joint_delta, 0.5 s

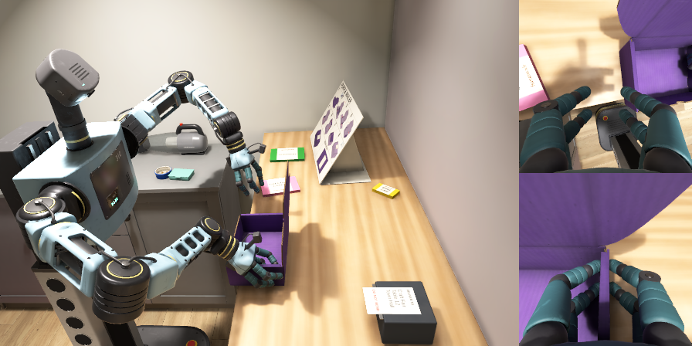R joints 84 39 -109 115 -157 71 8, 544 -111 887, 75 -1 -66, -1 -100 1, 4, tips 18 -10 129, 19 10 131, -19 9 130, -19 -11 130. L joints 124 63 -125 124 -90 58 -39, 465 195 974, 32 -21 -92, -16 -97 17, 39, tips 19 28 131, 19 -28 131, -19 -27 131, -19 28 131. Torso joints 681. Base. Camera 643 -847 1643, -13 85 -51, 99 9 -9

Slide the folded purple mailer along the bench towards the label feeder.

R498497499490500494498496t501510496i500481490m500482491r500518491 L495494500490503496495501t500500500i500499500m500499500r500500500 B524507493
